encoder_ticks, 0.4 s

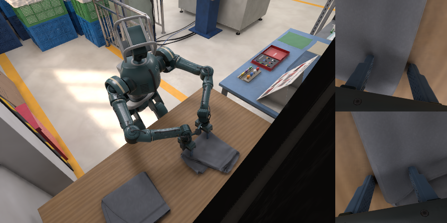R joints 78 25 -91 81 74 -79 -30, 538 -109 817, 12 -2 -99, 99 -3 12, 57. L joints 85 18 -103 77 81 -71 -30, 540 64 819, 14 0 -99, -99 4 -14, 56. Torso joints 355. Base. Camera 905 -603 1945, -47 44 -76, 72 69 -5
2934,2334,1009,2968,2886,1150,1702,57,3019,2252,880,2930,2973,1236,1708,56,355,0,0,2048

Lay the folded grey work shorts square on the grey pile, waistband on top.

2932,2332,1005,2967,2872,1158,1707,51,3019,2251,879,2925,2964,1242,1709,51,354,0,0,2048
